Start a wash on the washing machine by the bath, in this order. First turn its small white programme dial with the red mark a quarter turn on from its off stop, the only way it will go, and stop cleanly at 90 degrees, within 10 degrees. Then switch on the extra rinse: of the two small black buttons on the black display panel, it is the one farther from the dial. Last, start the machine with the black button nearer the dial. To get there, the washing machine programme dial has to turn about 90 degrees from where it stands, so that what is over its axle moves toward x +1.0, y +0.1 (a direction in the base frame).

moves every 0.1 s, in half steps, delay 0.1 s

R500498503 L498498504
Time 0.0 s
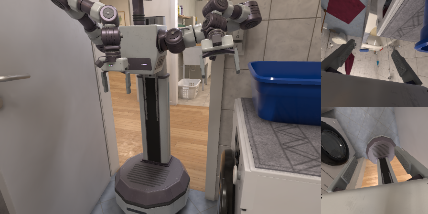C520 R450562469500600500406500534104e400459492 L551536424495570429596485478104e603485509

R500496503 L498494504
R499486501e501488499 L499484501e500490497
R497472503e501474499 L499472501e502476496
R497460503e501462499 L497460503e500464497
R498450504e501456501 L498448504e499456499
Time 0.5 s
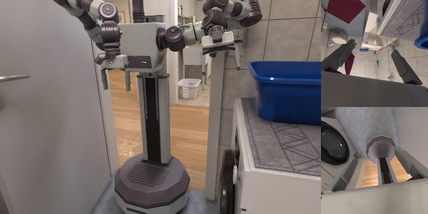C520 R450558469500600500406500534104e400457492 L551532424495570429596485478104e603482509

R500446503e501454501 L498444504e499454499
R500452503e503456500 L497452503e500458497
R500458503e503460497 L499456501e500462497
R499458501e501460499 L499456501e500462497
R499460501e501462499 L498460504e500464497
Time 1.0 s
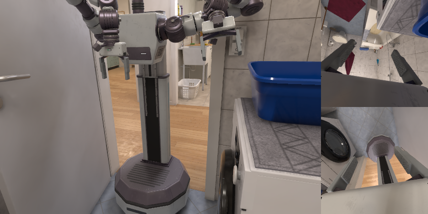C520 R450545469500600500406500534104e400445492 L551519424495570429596485478104e603471509

R497458503e501460499 L498458504e500462497
R498458504e503460497 L498456504e500460497
R498458504e503460497 L497456503e500462497
R500460503e503462497 L499458501e500462497
R500458503e503462497 L499458501e500462497
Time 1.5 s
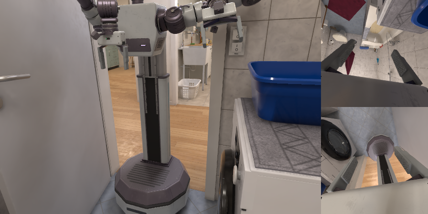C520 R450534469500600500406500534104e400434493 L551509425495570429596485478104e603460509

R500460503e503462497 L498460504e500464497
R498460504e503462497 L498460504e500464497
R497462503e502464496 L498460504e502464496
R499468501e503466492 L497466503e503466494
R499482501e504480493 L497482503
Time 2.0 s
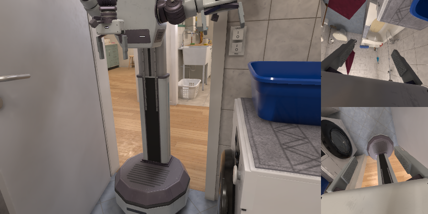C520 R450524469500600500406500534104e400423492 L551498425495570429596485478104e603449509

hold
hold
R498498504
hold
hold
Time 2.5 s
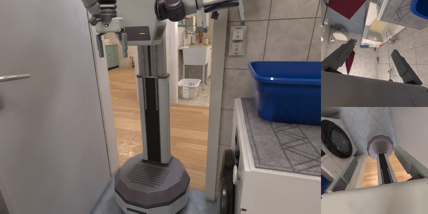C520 R450523469500600500406500534104e400421492 L551498424495570429596485478104e603447509

R494498500 L493500493498498504500
R487498495 L488506481500496511500e499504487
R475498491 L480512464498494521500e498508483
R462498486 L475514452495492527500
R451498483 L469516444493490531500
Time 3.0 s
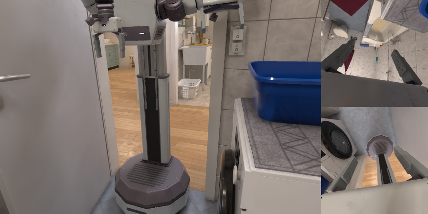C520 R447523467500600500406500534104e399421492 L549500419490569428598495482104e603447507

R448498480 L467516441492490535500
R451498480 L467516441487490536500
R458498484 L469514444486490535500
R471498492 L472512450485490536500
R482498495 L473510451483490535500
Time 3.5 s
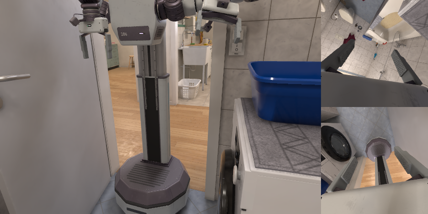C520 R435523462500600500406500534104e391422494 L540505402477557421596525490104e604458500

R490500498 L478510453482490533500
R496500501 L476510454480490535500
L479510457479488533500
L480506461478488532500
L481506465476488530500
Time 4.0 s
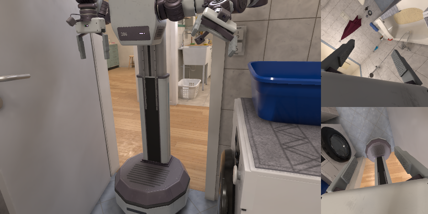C520 R433523461500600500406500534104e389422495 L535508391471538412587549493104e603465495

L486506467476488530500
L487504471476486530500
L488502473475486529500
L490504474475484529500
L491504478474484527500
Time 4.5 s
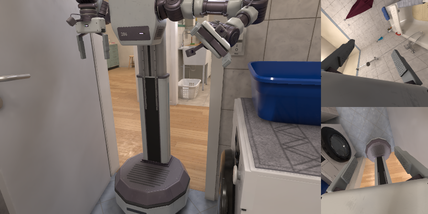C520 R433523461500600500406500534104e389422495 L531510381476509403570571489104e599480486

L492502483474482527500
L495502486475482526500
L495500486476482528500
L498500489476482528500
L499502490476480528500
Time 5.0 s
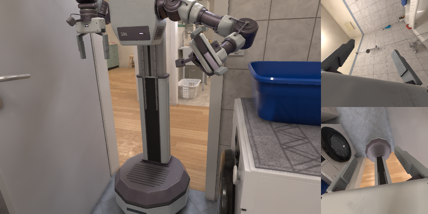C520 R433523461500600500406500534104e389422495 L530512375492484402552583482104e587504478

L499502493475480526500
L499502496475478526500e414594493
L500502500478478526500e408596504
L501506501479478528500e402590509
L504504502479478528500e396580509
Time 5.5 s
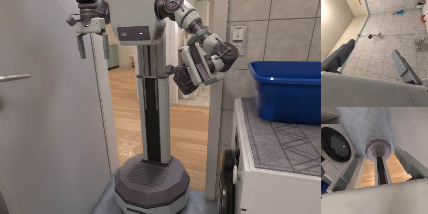C520 R433523461500600500406500534104e389422495 L530513373516465408536589472104e567528475

L503504503481478526500e392568508
L504506504481478526500e388556506
L505506506481478526500e385542503
L505506509482478528500e380532500
L505506511483478529500e380520497
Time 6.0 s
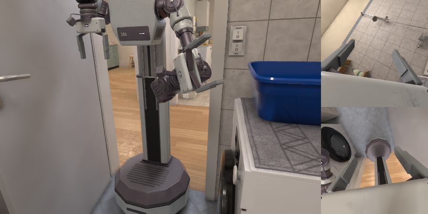C520 R433523461500600500406500534104e389422495 L532516373543457421520590462104e540544477

L505508511483478529500e380508495
L505508511483478529500e380494489
L505508514483478529500e386482486
L507508516483480529500e389472484
L507510516485480531500e395462481
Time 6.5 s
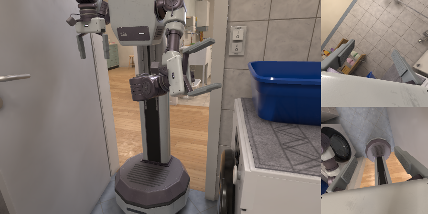C520 R433523461500600500406500534104e389422495 L534518376568461438505587451104e510546476

L505510517485480531500e402452477
L504510519486480532500e412446473
L505512517486480532500e420440473
L505512517486482532500e427436472
L505512520486482532500e441436473
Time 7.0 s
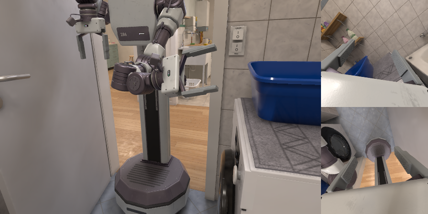C520 R433523461500600500406500534104e389422495 L535522379587476456491579439104e486535471

L505512520488484534500e451436474
L505512520488484531500e463440475
L504510519489488527500
L502508514494490520500
L504502510495494513500
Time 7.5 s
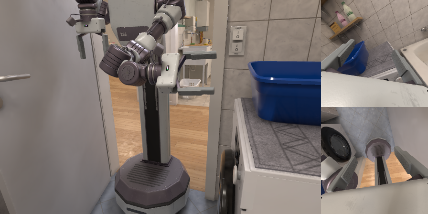C520 R433523461500600500406500534104e389422495 L536526383595496469480568429104e474521466

hold
L503500506500498503500
L501498504
hold
hold
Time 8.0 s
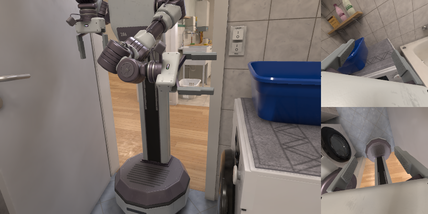C520 R433523461500600500406500534104e389422495 L536526384596500472479567428104e473518465

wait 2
R501498504 L504494507
hold
R500496506 L503496506
hold
R500498503
hold
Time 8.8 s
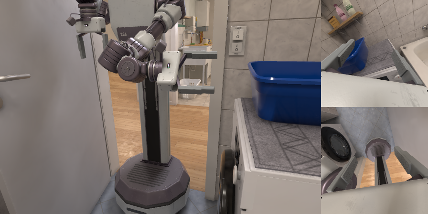C520 R433523462500600500406500534104e389422495 L536526384596500472479566428104e473519465

R501500501 L501498504
R501504501 L501502504
R500510503e501514499 L501508504e502508496
R500520503e500522500 L501518504e502520496
R500528503e500532500 L501526504e502528496
R500534503e500538497 L501532504e502530496
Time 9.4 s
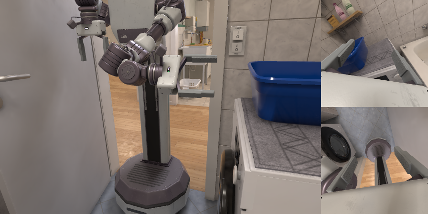C520 R433526462500600500406500534104e389424495 L536529384596500472479567428104e473522465

R500542503e500544497 L501540504e502536496
R500548503e500552494 L500548503e503540494
R501556501e500556492 L500556503e503540494
R501552501e499554493 L503552503e503540494
R500546503e500548497 L501544504e502540496
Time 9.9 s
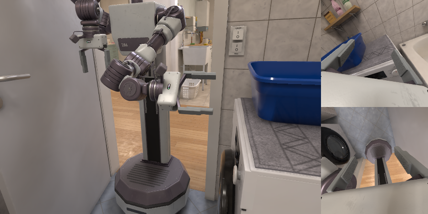C520 R433539462500600500406500534104e390436495 L536542384596500472479567428104e473532465

R501540504e499546499 L501538504e502540496
R501540504e499546499 L501538504e502538496
R500542503e500546497 L501540504e502538496
R500544503e500548497 L500542503e502538496
R501544501e500548497 L500544503e502540496
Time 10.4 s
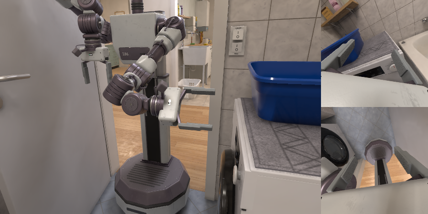C520 R433551462500600500406500534104e389448494 L536553385596500472479567428104e473544465

R501546501e500550497 L500546503e503540494
R500542503e500548497 L501542504e502540496
R500542503e500546497 L503540503e502538496
R500542503e500546497 L501540504e502540496
R500544503e500548497 L500540503e502540496
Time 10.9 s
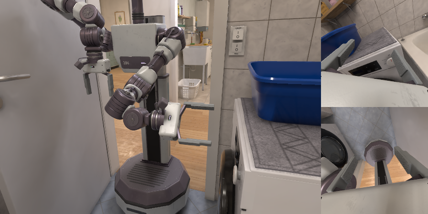C520 R433563462500600500406500534104e389460494 L536566384596500472479567428104e473556465

R501544501e500548497 L500542503e502542496
R501544501e500548497 L503544503e502542496
R500544503e500548497 L503544503e502540496
R500542503e499546499 L501542504e502540496
R500544503e500548497 L500542503e502540496
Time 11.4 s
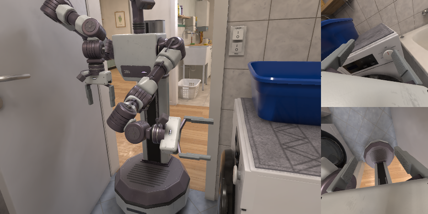C520 R433575462500600500406500534104e390472494 L537578384596500472479567428104e473568465

R499546501e500550497 L500544503e502540496
R500546503e500550497 L500544503e502542496
R501544501e500550497 L500544503e502542496
R501542501e500548497 L503542503e502542496
R500546503e500548497 L503544503e502542496
